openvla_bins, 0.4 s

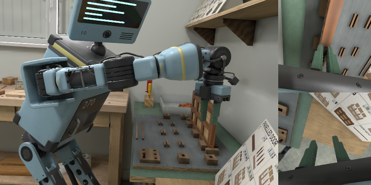R 233 90 859, -6 98 18, 57 18 -80, 35. L 353 28 1314, -6 98 18, -100 -6 -1, 9. Base. Camera 504, 6 -98 -18

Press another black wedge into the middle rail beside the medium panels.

128 128 128 128 128 128 82 128 131 128 129 128 129 59 128 128 128
